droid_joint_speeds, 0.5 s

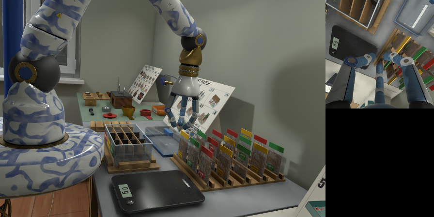R joints 1 19 17 112 -4 51 2, 461 117 164, -4 1 -100, 96 26 -4, 22, tips 0 -19 147, 17 9 147, -17 10 147. Torso joints 513. Base. Camera 316 -609 367, 11 97 -21, 99 -10 9

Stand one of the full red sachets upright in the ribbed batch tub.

[-0.04, 0.16, -0.02, -0.23, -0.06, -0.02, 0.04, 0.84, 0.000, 0.000, 0.000, 0.000, 0.000, 0.000, 0.000, 0.000, 0.000, 0.000, 0.001, 0.001, 0.000]
